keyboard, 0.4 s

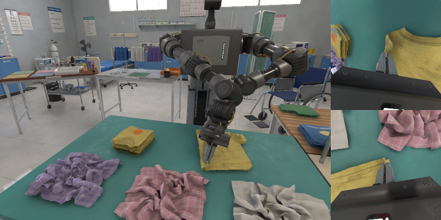R 165 459 610, -29 90 -31, -96 -29 7, 3. L 201 443 843, -56 83 4, 83 56 -5, 4. Base. Camera 1277, 0 37 93, 100 0 0

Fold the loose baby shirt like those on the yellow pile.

R> d9 f4 s1 k1 e1 l1 z2 L> d9 f6 j2 x3
